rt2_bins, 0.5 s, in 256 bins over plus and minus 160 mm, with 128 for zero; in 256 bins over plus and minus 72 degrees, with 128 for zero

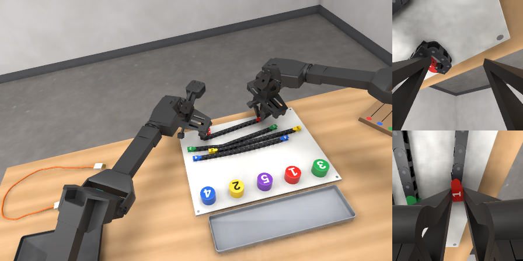R 554 -170 16, 11 3 -99, 98 17 12, 12. L 585 49 23, 32 -29 -90, 73 68 4, 66. Camera 1 141 635, 68 -11 -72, -29 -95 -13

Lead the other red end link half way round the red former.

0 124 133 128 128 129 121 220 129 149 128 134 134 130 0
